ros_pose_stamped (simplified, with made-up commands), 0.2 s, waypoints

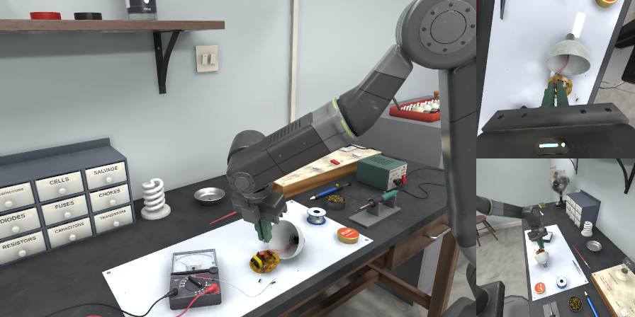R 225 -425 70, -24 -8 -97, -34 94 1, 4. Camera 663 102 500, -54 -77 -33, -81 58 -3
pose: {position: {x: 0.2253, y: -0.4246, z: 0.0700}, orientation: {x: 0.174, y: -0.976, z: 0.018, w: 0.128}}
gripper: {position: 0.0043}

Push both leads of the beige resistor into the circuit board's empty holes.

pose: {position: {x: 0.2247, y: -0.4392, z: 0.0606}, orientation: {x: 0.140, y: -0.988, z: -0.027, w: 0.054}}
gripper: {position: 0.0001}
